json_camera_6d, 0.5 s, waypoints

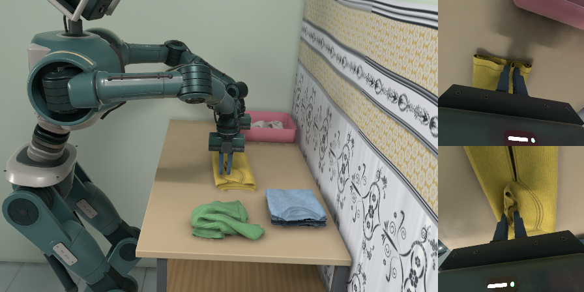R 18 78 1494, -5 93 37, 100 4 4, 13. L 52 -1 1724, -6 93 37, 100 4 6, 9. Base. Camera 646, 6 -93 -37
{"right": {"position": [0.018, 0.078, 1.494], "rotation": [-0.017, -0.367, 0.930, 0.998, 0.044, 0.035], "gripper": 0.013}, "left": {"position": [0.052, -0.001, 1.724], "rotation": [-0.043, -0.368, 0.929, 0.997, 0.038, 0.061], "gripper": 0.009}, "base": [0.000, 0.000, 0.000]}

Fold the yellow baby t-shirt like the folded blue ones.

{"right": {"position": [0.017, 0.078, 1.494], "rotation": [-0.017, -0.367, 0.930, 0.998, 0.044, 0.035], "gripper": 0.000}, "left": {"position": [0.048, 0.000, 1.724], "rotation": [-0.044, -0.368, 0.929, 0.997, 0.037, 0.062], "gripper": 0.000}, "base": [0.000, 0.000, 0.000]}
